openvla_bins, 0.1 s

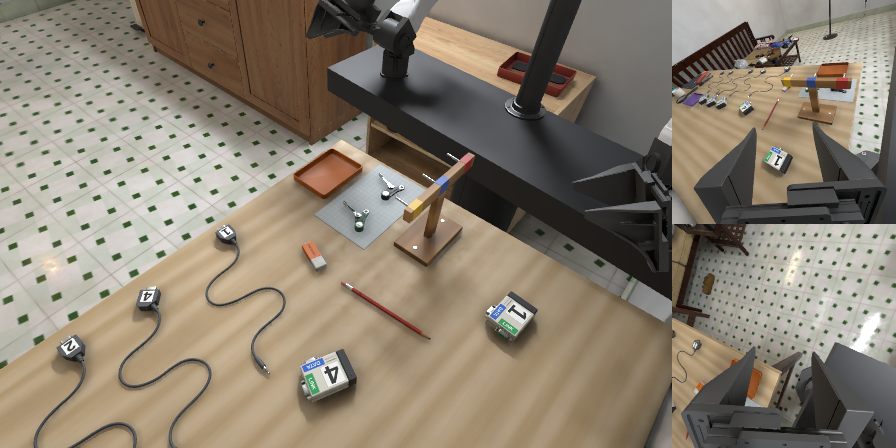R -37 -418 956, -50 65 57, 43 -38 82, 75. L 346 -35 601, -91 18 38, 22 -56 80, 75. Camera 636, 0 -67 -75

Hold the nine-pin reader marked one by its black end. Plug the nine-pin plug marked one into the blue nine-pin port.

128 128 128 128 128 128 224 128 128 128 128 128 128 255
